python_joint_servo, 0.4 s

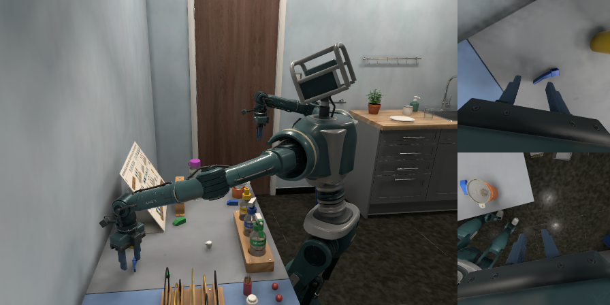R joints 93 50 -77 101 -85 104 8, 462 -236 255, 1 1 -100, 69 -73 0, 32. L joints 80 76 -103 54 101 -70 -16, 391 660 44, 0 1 -100, 14 -99 -1, 51. Torso joints 446. Base. Camera -428 1196 753, 57 -75 -33, -79 -61 1
right.servo_j([1.617, 0.868, -1.340, 1.756, -1.490, 1.815, 0.144])
right.gripper.move(0.032)
left.servo_j([1.397, 1.330, -1.803, 0.945, 1.770, -1.223, -0.272])
left.gripper.move(0.051)
torso.move(0.446)
base.move(0.000, 0.000, 0.000)

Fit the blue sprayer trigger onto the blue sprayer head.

left.servo_j([1.399, 1.340, -1.802, 0.968, 1.762, -1.220, -0.271])
